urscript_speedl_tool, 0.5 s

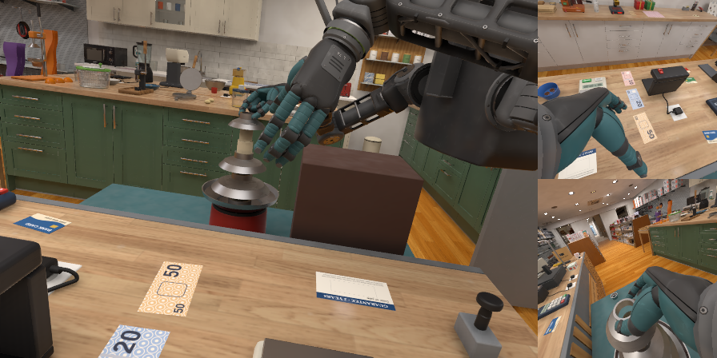R -39 144 959, -56 63 -54, -69 0 72, 26, tips 16 17 124, 15 71 125, 6 45 63, -11 43 56. L 13 88 498, -50 80 34, 9 -34 93, 96, tips 15 12 123, 21 -106 124, 4 -106 125, -13 -107 122. Base. Camera 523, 4 32 95, 99 -12 0

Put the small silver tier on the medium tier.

speedl(in_tool([-0.049, 0.001, 0.044, 0.00, 0.00, 0.00]), a=5) # right
rq_move(225) # right
set_thumb([0.000, 0.000, 0.000]) # right
set_index([0.000, 0.000, 0.000]) # right
set_middle([0.000, 0.000, 0.000]) # right
set_ring([0.000, 0.000, 0.000]) # right
speedl(in_tool([0.000, 0.000, 0.000, 0.00, 0.00, 0.00]), a=5) # left
rq_move(0) # left
set_thumb([0.000, 0.000, 0.000]) # left
set_index([0.000, 0.000, 0.000]) # left
set_middle([0.000, 0.000, 0.000]) # left
set_ring([0.000, 0.000, 0.000]) # left
set_base([0.000, 0.000, 0.000])
